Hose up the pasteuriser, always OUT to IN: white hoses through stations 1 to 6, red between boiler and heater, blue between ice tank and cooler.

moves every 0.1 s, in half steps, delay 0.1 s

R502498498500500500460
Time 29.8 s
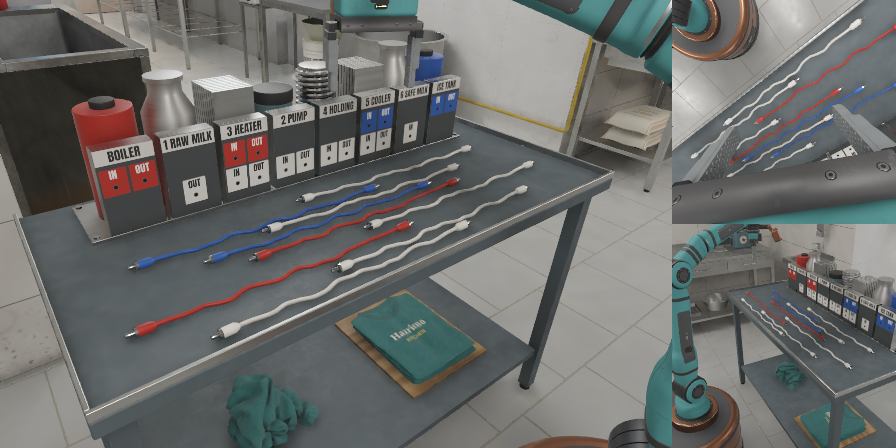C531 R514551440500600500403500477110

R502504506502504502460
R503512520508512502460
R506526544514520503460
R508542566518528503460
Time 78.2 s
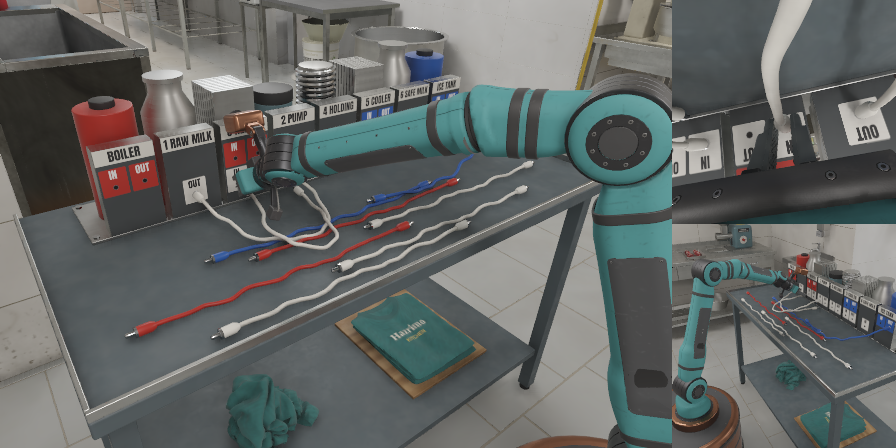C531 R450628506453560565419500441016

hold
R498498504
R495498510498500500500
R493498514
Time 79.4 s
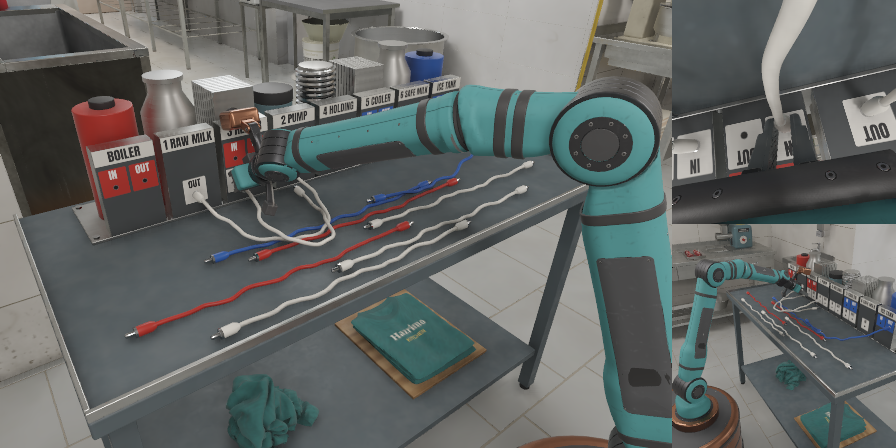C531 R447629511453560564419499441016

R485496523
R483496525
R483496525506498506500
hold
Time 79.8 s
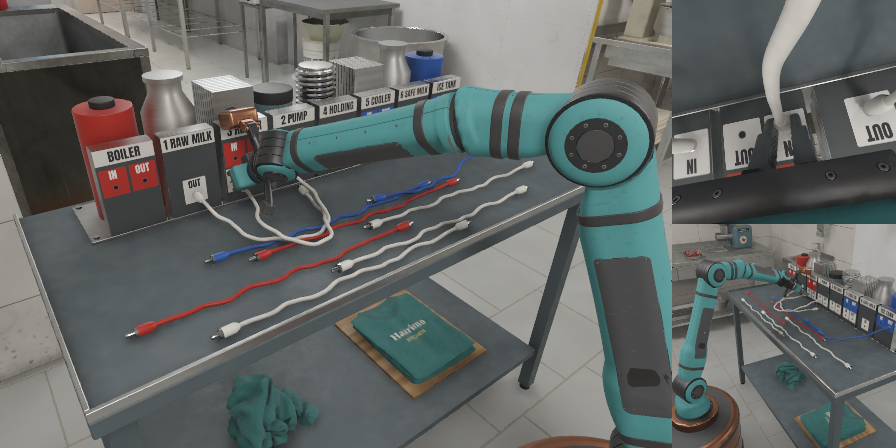C531 R446628511453560565419500441016

R491496517
R498496506502500502500
R506496494500500500500
R508496492498500498500
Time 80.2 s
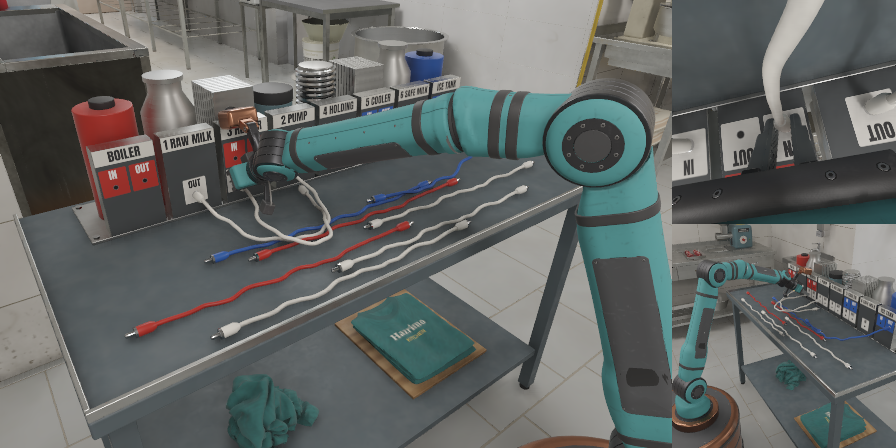C531 R446628512452560565419500441016

hold
hold
R508496496
hold
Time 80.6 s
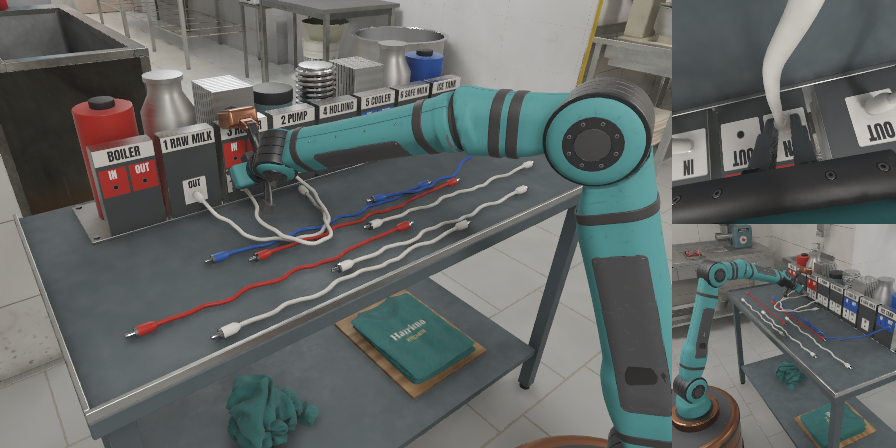C531 R446628512452560564419500441016

hold
R502496498500500500500
hold
hold
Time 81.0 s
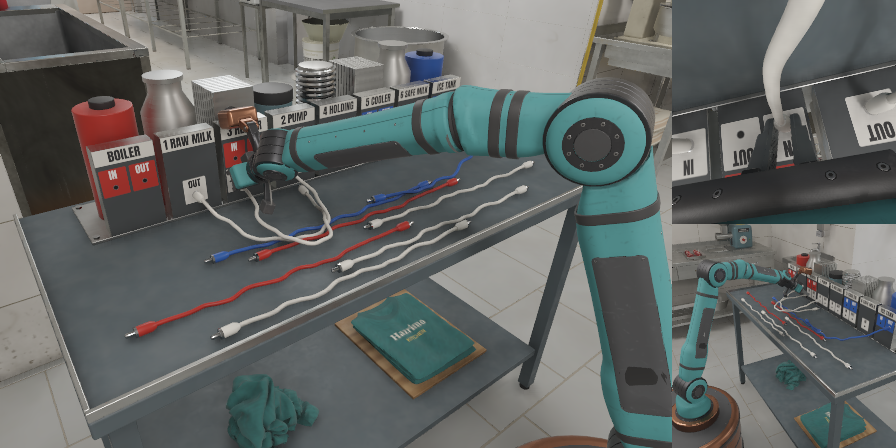C531 R446628512452560564419500441016

hold
R502496498
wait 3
R502496498500500500518
hold
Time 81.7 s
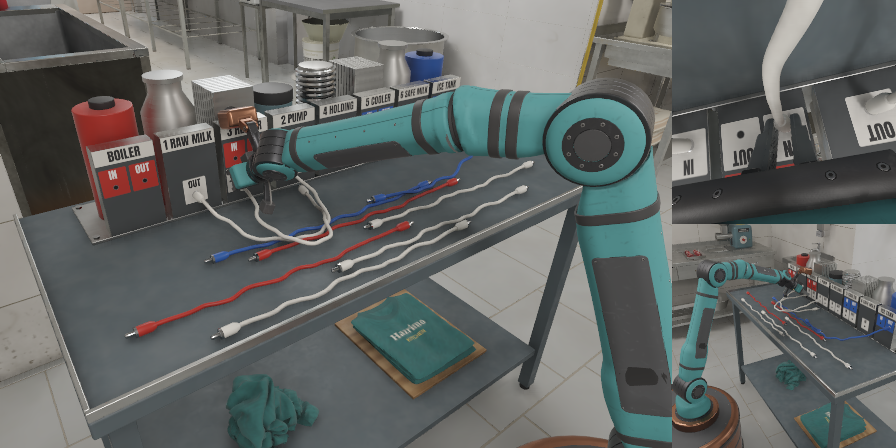C531 R446628512453560564419500441024

hold
hold
R504494498
R514480491
R527464482
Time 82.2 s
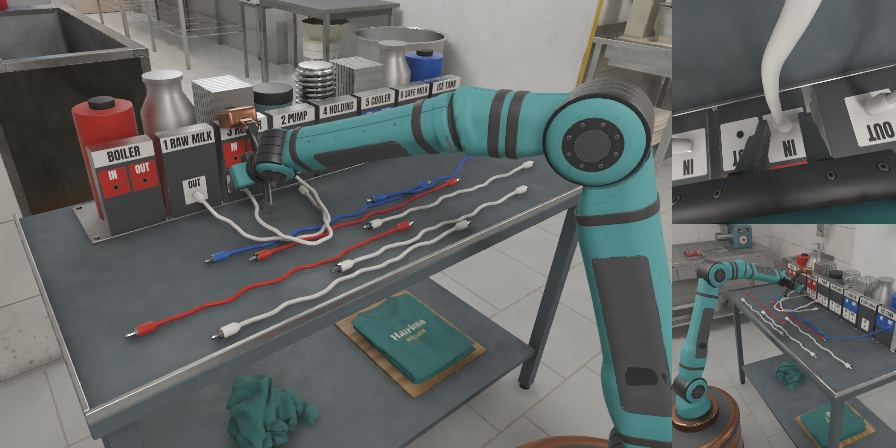C531 R446628512453560564419500441034

R545448479
R563444484500498500500
R584448495
R603456506498496500500
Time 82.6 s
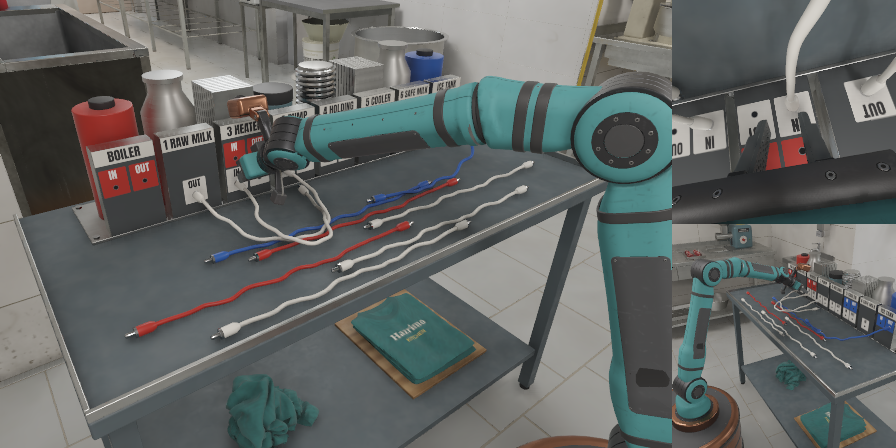C531 R456619509452560564420500440034

R613470516498496498500
R618482526498496498500
R618496532500496498500
R614506538500494498500
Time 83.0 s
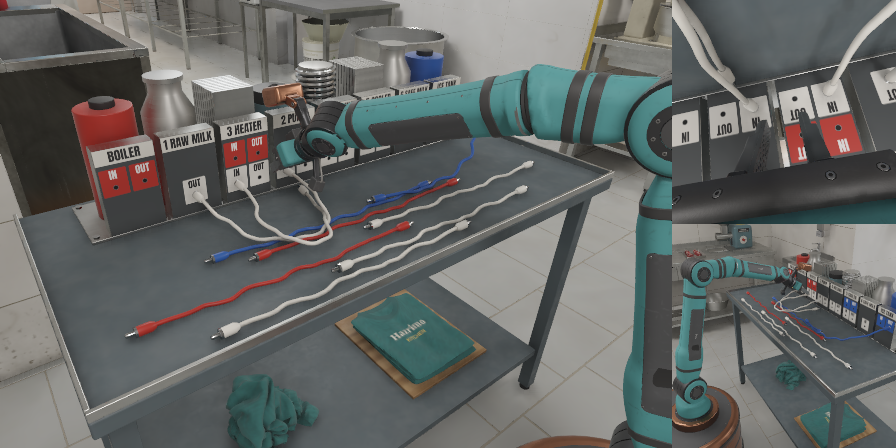C531 R476616513451561562421500438034

R604516538
R588524539500496500500
R562532533
R539532524500498500500
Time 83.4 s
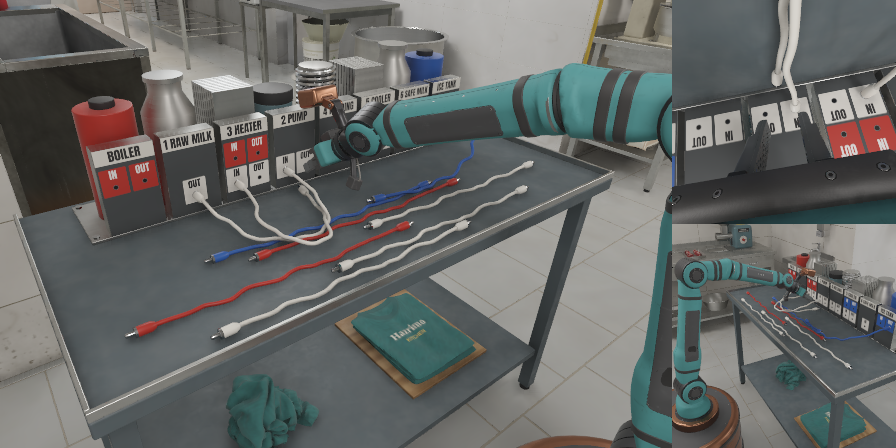C531 R491620520449561561423500436034

R519522513
hold
R504500500
hold
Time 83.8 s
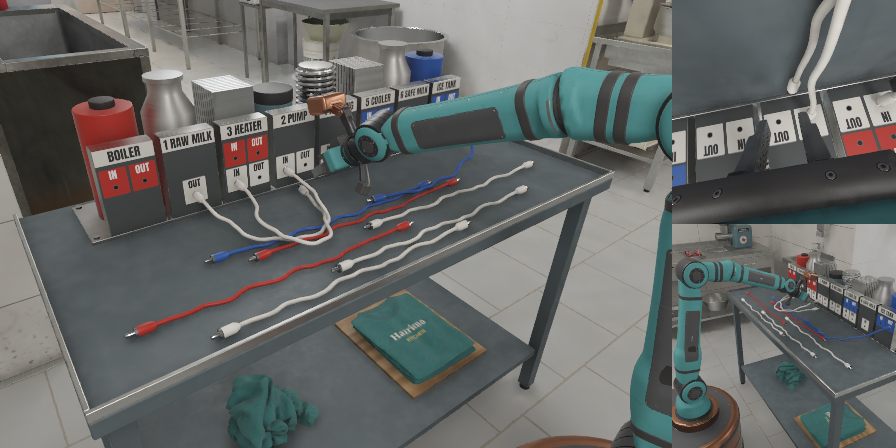C531 R494623522449561560424500435034

hold
R500512502500500500497
R496526504
R494540506
R494542508
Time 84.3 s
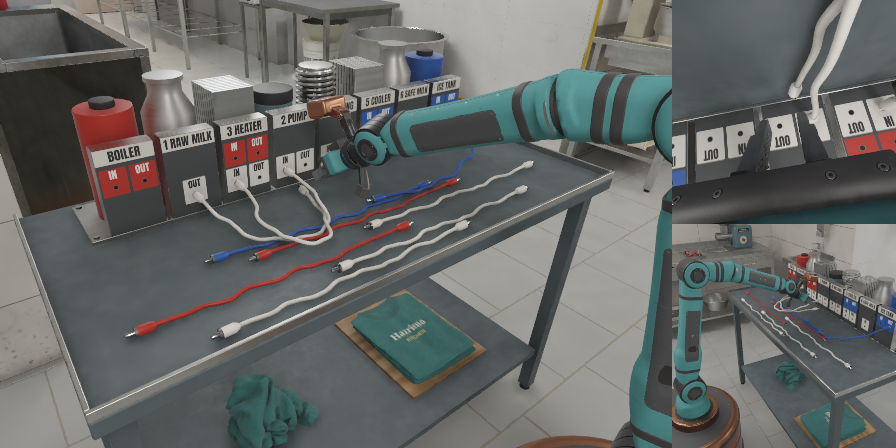C531 R493627523449561560424500435031

R494540506
R490536505
R482528497
R471520490
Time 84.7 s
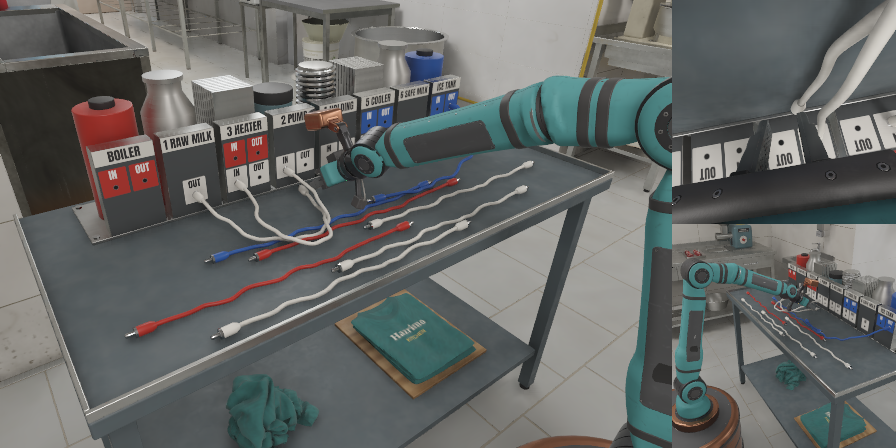C531 R491634524449561560424500435031

R467514490
R468514498
R473516512
R475516523
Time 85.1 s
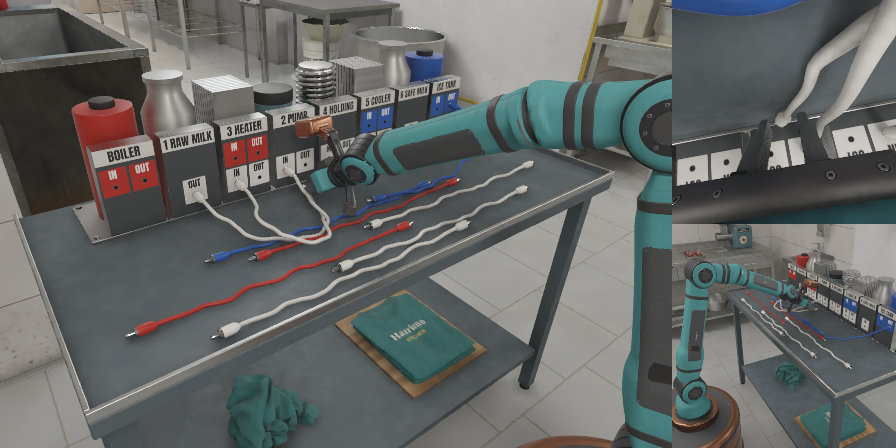C531 R486637523449561560424500435031

R480512529
R484506529
hold
hold
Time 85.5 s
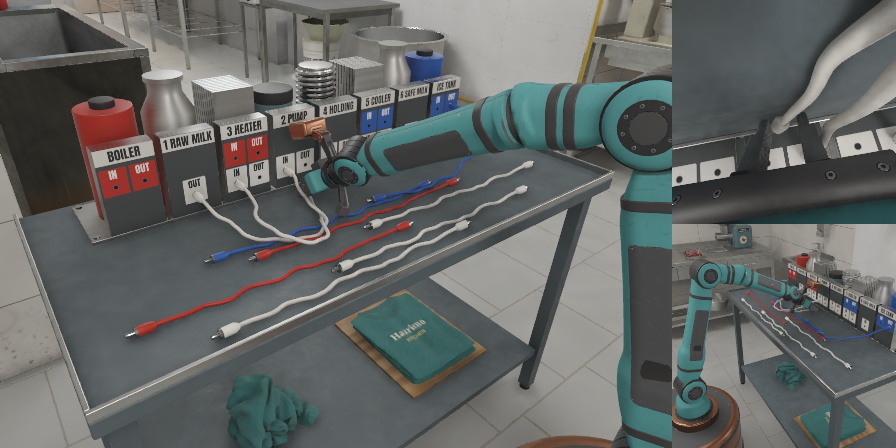C531 R482639527449561560424500435031

R498498504
R498498504500502500469
hold
hold
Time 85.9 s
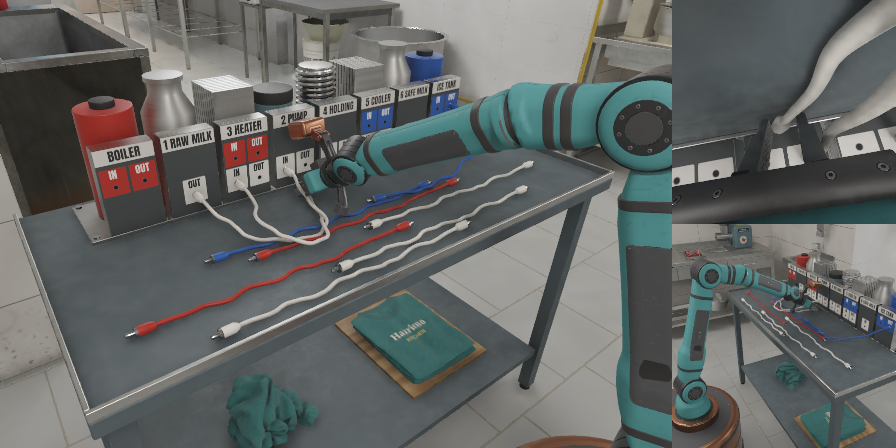C531 R482639528449561560424500435017

R502498502
R502498502500500500500
hold
hold
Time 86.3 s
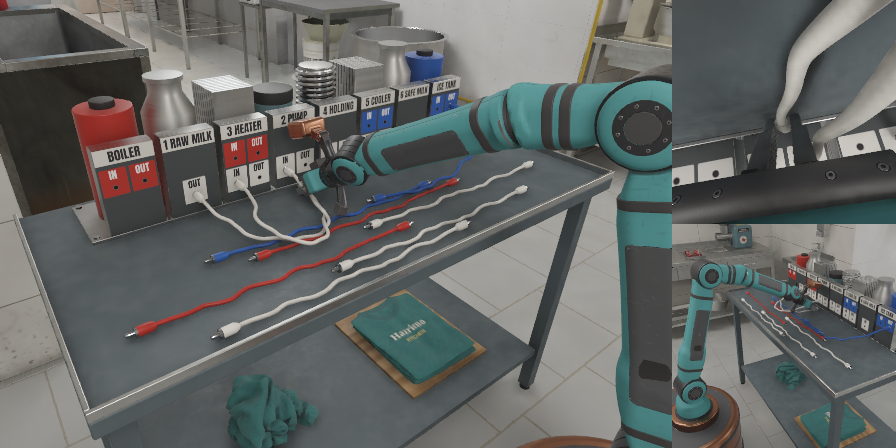C531 R482639528449561560424500435016

hold
R510492501
R516488503500502500500
R522482505502504500500
R524480505502506502500
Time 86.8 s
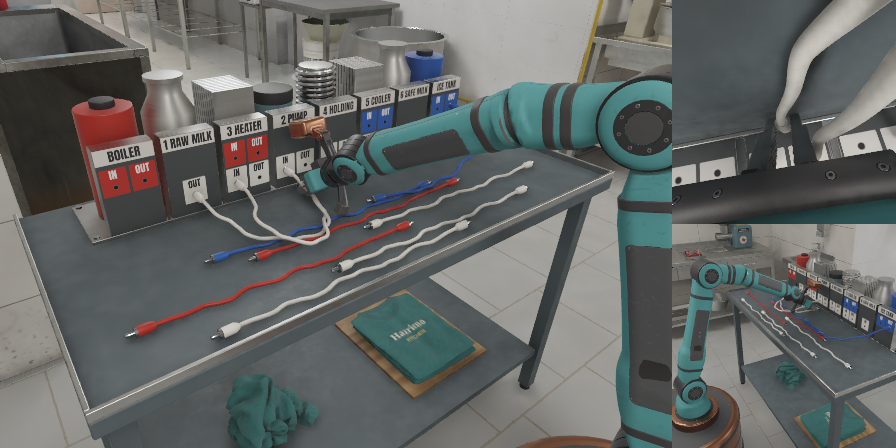C531 R484639528449561560423500436016

R522480505502508502500
R522478505502508502500
R518476503502506500500
R518474505502506500500
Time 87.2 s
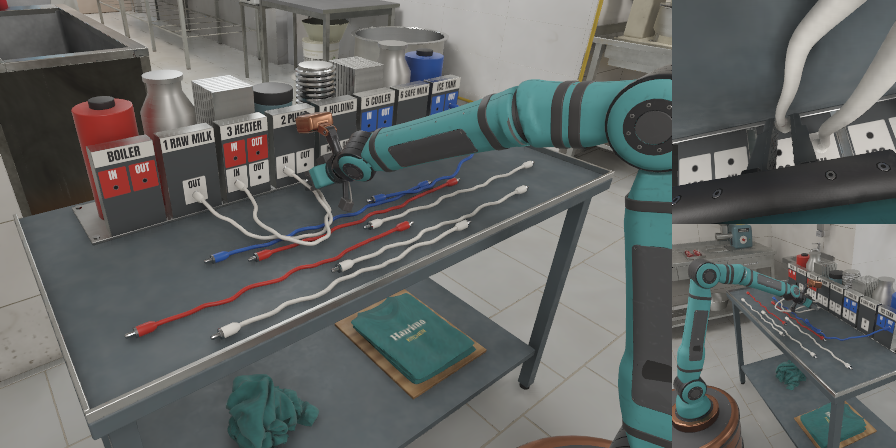C531 R487636529451560563421500439016

R516474505
R514474507
R509476512
R503476514
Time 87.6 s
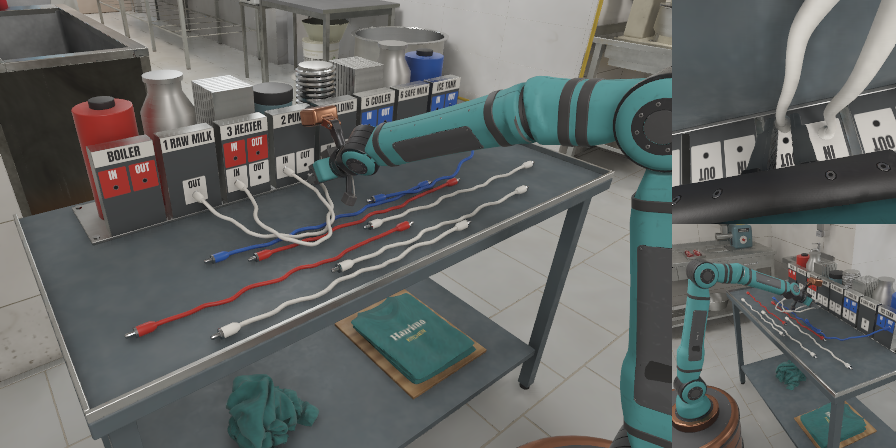C531 R489632531453560565419500441016

R497480518
R495482516
R497486512
hold
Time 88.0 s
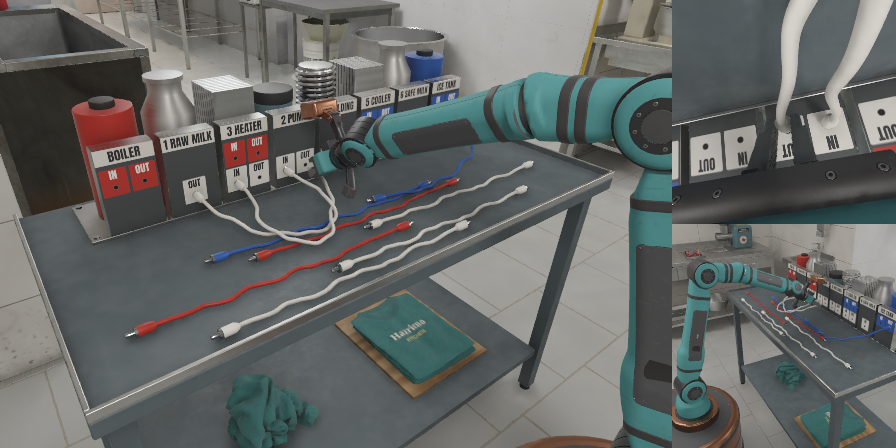C531 R489629534453560565419500441016

hold
hold
R500498504500500502500
R497498510
R495498512
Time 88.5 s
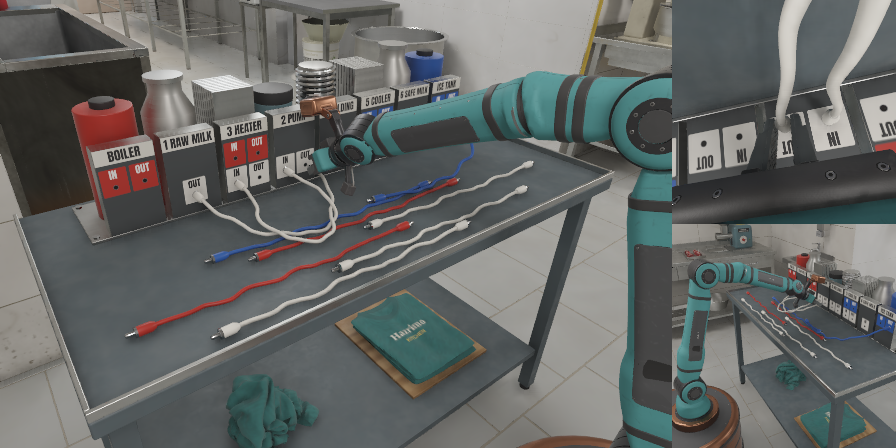C531 R488628535453560565419500441016

R493496512
R493496510
R493494512
R491496515
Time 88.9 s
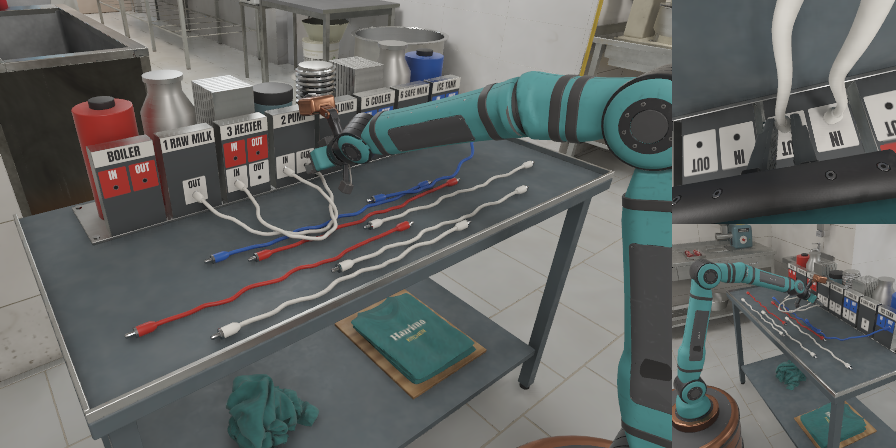C531 R487628537452560565419500441016

R491496517502500502500
R489496519
R489496519504500504500
R485496523504500504500
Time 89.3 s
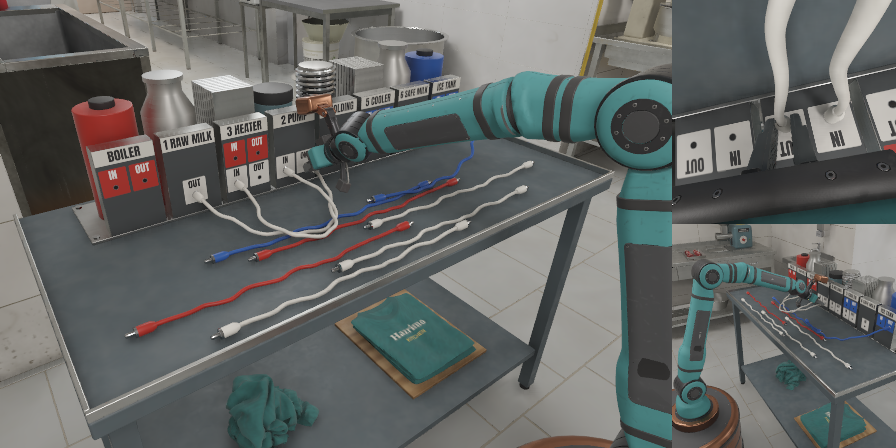C531 R486628538452560564419500441016

R483496527506500504500
R485496527506500504500
R485498525
R485498525
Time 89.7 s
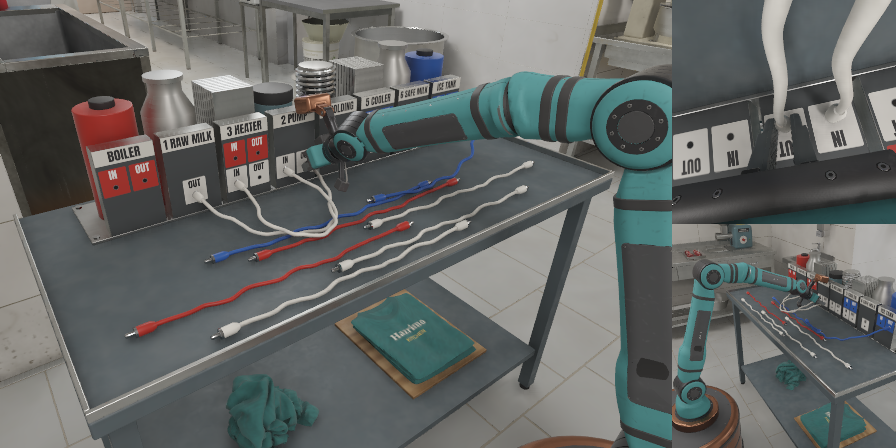C531 R485628539452559565419500441017

R487498521
R497496510502500502500
R504496498500500500500
R506496496
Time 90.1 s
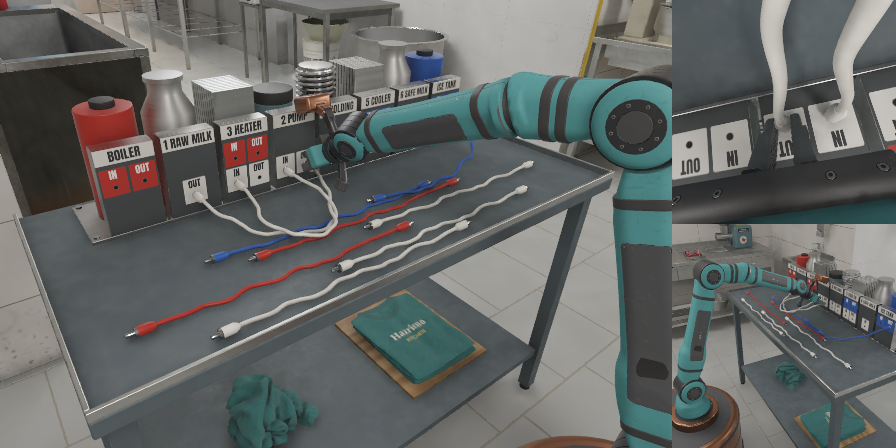C531 R485628540452559565419500441016

hold
hold
hold
R504496498500500500512
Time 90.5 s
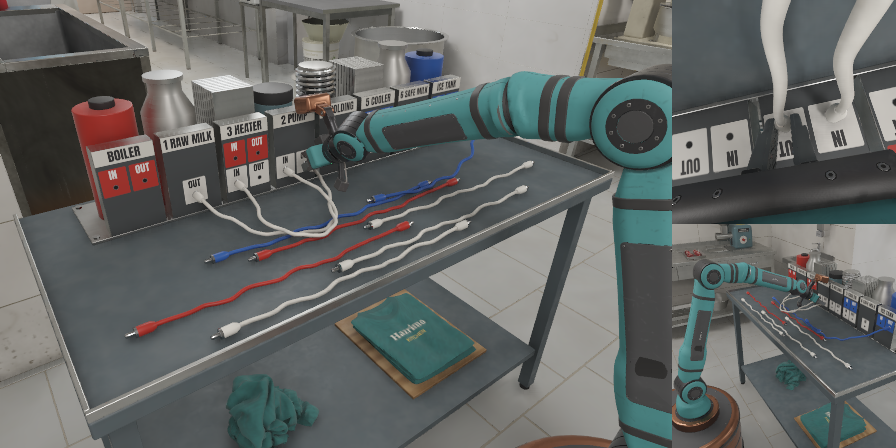C531 R485628540452559565419500441016

hold
R504496498
hold
R506488494
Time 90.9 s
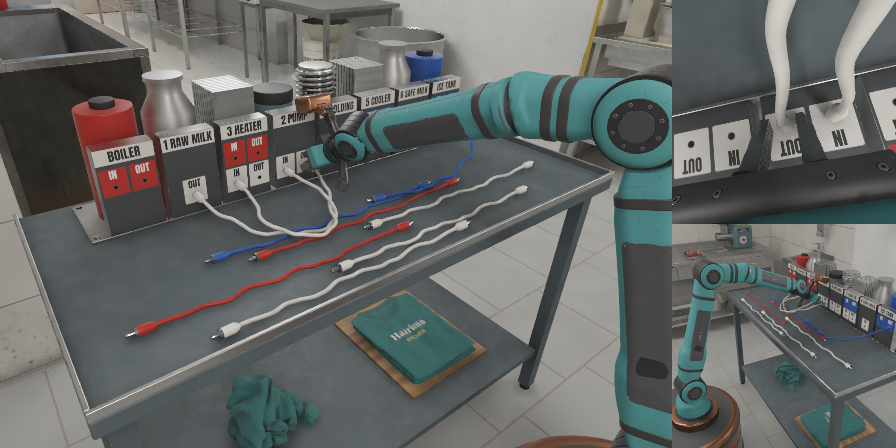C531 R485628539452559565419500441028

R513474485
R523460473500494500500
R534452460500486500500
R540454454498478500500
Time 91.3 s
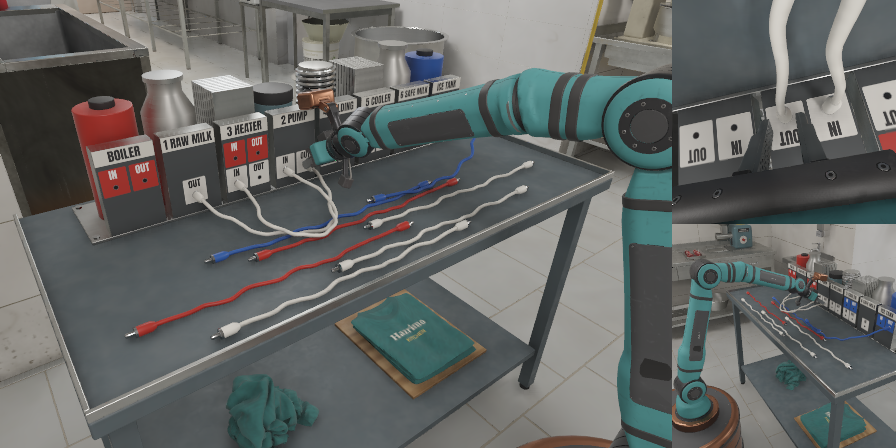C531 R488623536450559563421500438028

R542464454498472500500
R538472458500468500500
R536478462500468500500
R536480460500464500500
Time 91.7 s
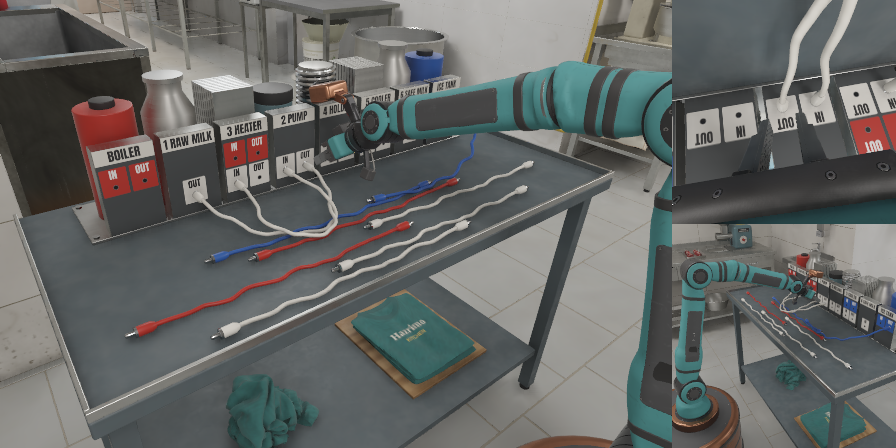C531 R495618528440560553433500426028

R542480454500458500500
R547482447500452500500
R553484443500446500500
R553486441500444500500
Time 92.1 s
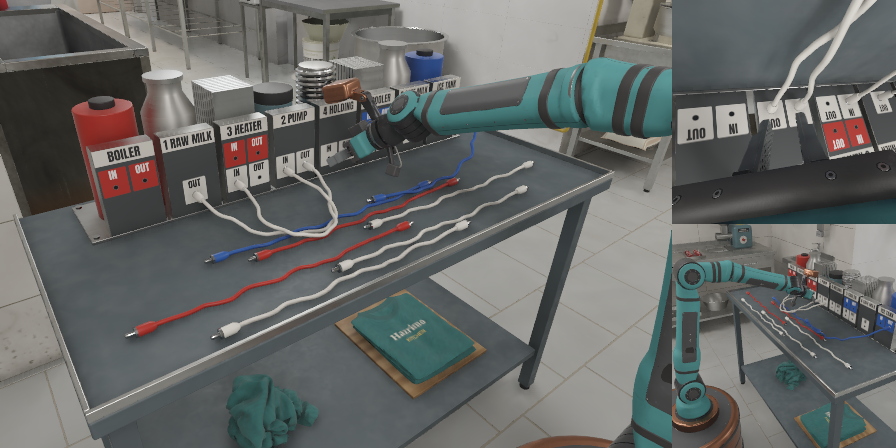C531 R503616520429560536455500411028

R555490441500442500500
R555494441498440500500
R555498443498440498500
R555500445498440498500
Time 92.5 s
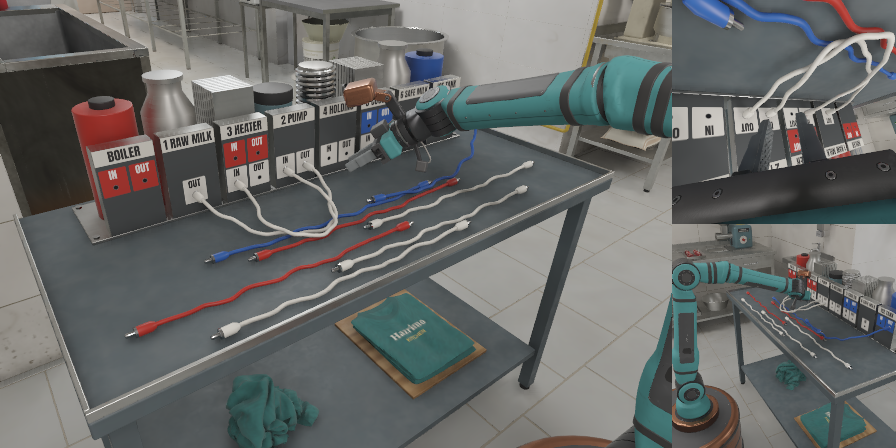C531 R512615510421560509489500401028

R555504445500440498500
R555508445500440498500
R553512443500440498500
R551516445498440498500
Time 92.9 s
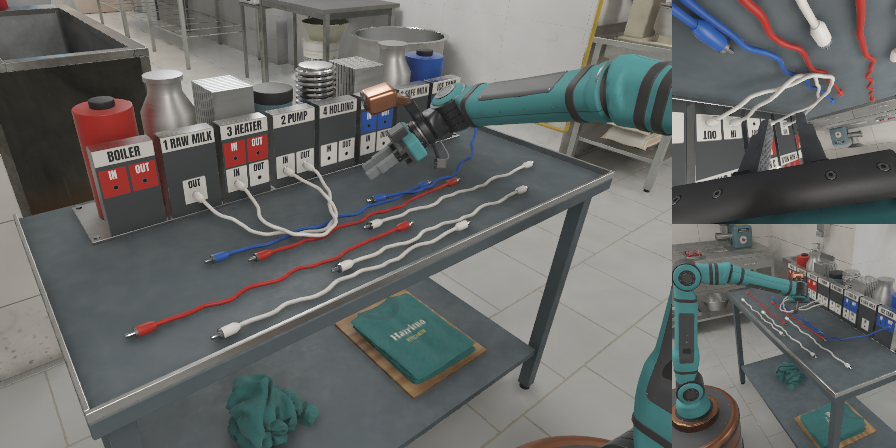C531 R521616500423561482524501403028

R547522449498444498500
R540526456498448498500
R528528466500456498500
R515526477500466496500
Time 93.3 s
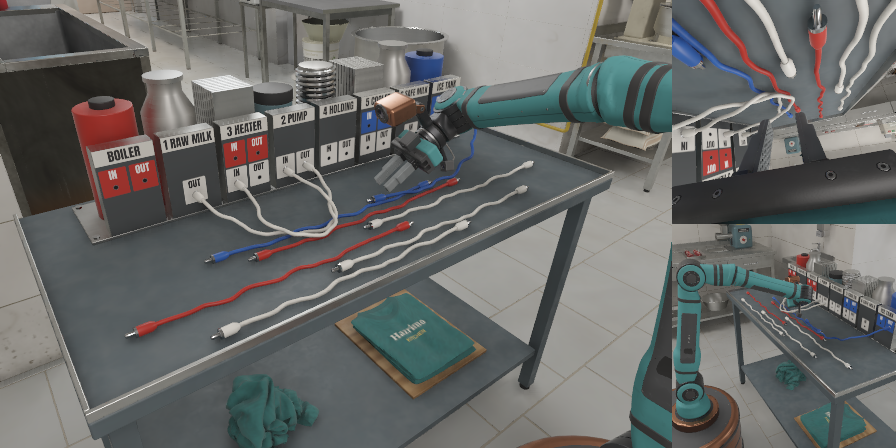C531 R528620493432560459553501415028

R507518488500480496500
hold
hold
hold
